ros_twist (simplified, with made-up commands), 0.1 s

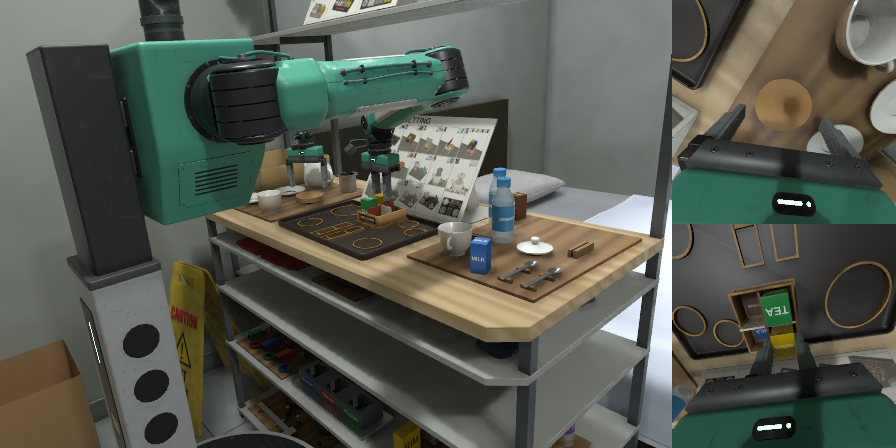R 610 34 73, 0 0 -100, 4 100 0, 30. L 589 362 70, 0 0 -100, -45 89 0, 110. Base. Camera -306 -942 427, 58 76 -30, 78 -63 -8

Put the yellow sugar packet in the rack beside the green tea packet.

right_twist: {linear: {x: 0.000, y: 0.000, z: 0.000}, angular: {x: 0.00, y: 0.00, z: 0.00}}
right_gripper: {position: 0.040}
left_twist: {linear: {x: 0.000, y: 0.000, z: 0.000}, angular: {x: 0.00, y: 0.00, z: 0.00}}
left_gripper: {position: 0.110}
cmd_vel: {linear: {x: 0.000, y: 0.000}, angular: {z: 0.00}}
